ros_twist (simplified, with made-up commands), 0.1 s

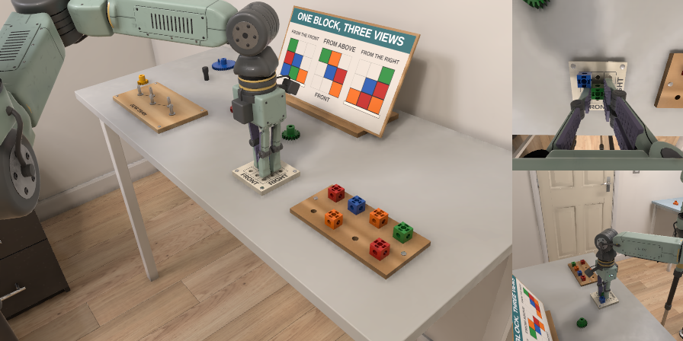R 639 95 32, 0 0 -100, 23 -97 0, 19. Camera 370 -553 475, 30 78 -55, 91 -41 -8

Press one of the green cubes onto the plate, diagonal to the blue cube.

twist: {linear: {x: 0.001, y: 0.000, z: 0.020}, angular: {x: 0.00, y: 0.00, z: 0.00}}
gripper: {position: 0.034}
